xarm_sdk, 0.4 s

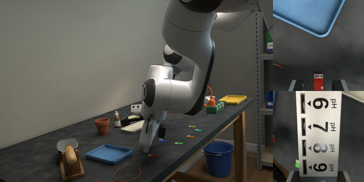R 641 -234 124, 11 45 -88, 27 -87 -41, 40. L 584 13 39, 24 8 -97, 32 -95 1, 35. Camera 151 728 361, 53 -83 -15, -85 -52 -9
right.set_servo_cartesian([640.7, -234.2, 124.5, -155.1, -12.8, 11.4])
right.set_gripper_position(424)
left.set_servo_cartesian([583.9, 13.4, 39.0, 179.6, -14.7, 19.0])
left.set_gripper_position(372)

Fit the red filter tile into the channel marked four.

right.set_servo_cartesian([640.6, -234.1, 124.9, -154.8, -13.3, 11.4])
right.set_gripper_position(317)
left.set_servo_cartesian([583.9, 13.5, 37.0, 179.6, -14.7, 19.0])
